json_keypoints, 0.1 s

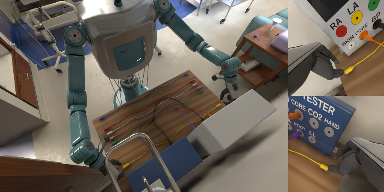R 639 -339 865, 0 31 -95, 100 2 0, 10, tips 15 29 125, 15 65 126, 6 43 74. L 640 349 865, 0 -6 -100, -100 0 0, 10, tips 15 -29 124, 15 -65 126, 6 -43 74. Base. Camera 728 -239 1582, -45 24 -86, 51 86 -3
{"right": {"points": [639.4, -376.0, 979.1, 624.2, -339.3, 864.9, 654.3, -338.8, 865.0], "thumb": [15.2, 29.1, 124.8], "index": [15.5, 64.9, 125.6], "middle": [6.2, 43.3, 74.3]}, "left": {"points": [640.0, 356.0, 985.2, 625.1, 348.9, 865.4, 655.5, 348.8, 865.5], "thumb": [15.5, -28.7, 124.4], "index": [15.2, -64.8, 125.7], "middle": [6.2, -43.4, 74.0]}, "base": [0.0, 0.0, 0.000]}

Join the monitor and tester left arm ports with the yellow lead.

{"right": {"points": [639.5, -377.3, 966.7, 624.6, -339.0, 853.0, 653.9, -338.7, 853.0], "thumb": [15.0, 29.1, 124.8], "index": [15.4, 64.7, 125.6], "middle": [6.1, 43.4, 74.5]}, "left": {"points": [639.7, 357.8, 974.2, 624.6, 349.6, 854.5, 655.1, 349.6, 854.5], "thumb": [15.3, -28.7, 124.3], "index": [15.1, -63.9, 125.6], "middle": [6.3, -42.9, 73.9]}}
